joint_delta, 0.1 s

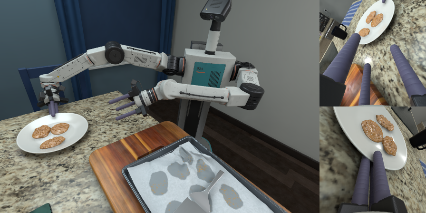R joints 129 58 -42 48 107 -110 5, 538 -787 21, 77 50 -39, 33 20 92, 10. L joints 90 -11 94 74 55 32 -11, 562 -467 112, 27 -89 -37, -88 -7 -47, 70. Torso joints 640. Camera 1158 -253 515, -85 -3 -52, -8 99 7

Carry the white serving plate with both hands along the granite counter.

R501505506497502497499515
